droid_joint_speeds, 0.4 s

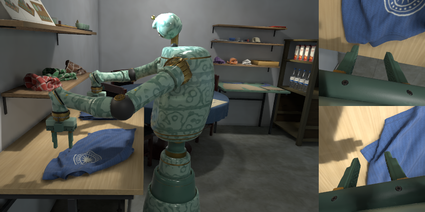R joints 67 38 -70 92 106 -113 -3, 493 -203 953, 0 1 -100, -100 -1 0, 49. L joints 64 44 -62 80 105 -111 -23, 526 317 948, 0 -1 -100, -100 -1 0, 52. Torso joints 391. Base. Camera 173 1282 1397, -5 -96 -26, -100 4 5

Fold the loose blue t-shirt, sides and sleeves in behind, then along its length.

[-0.03, -0.17, 0.01, -0.24, -0.13, 0.08, -0.12, 0.54, 0.07, -0.23, 0.07, -0.62, -0.15, 0.10, -0.45, 0.53, 0.000, 0.000, 0.000, 0.000]
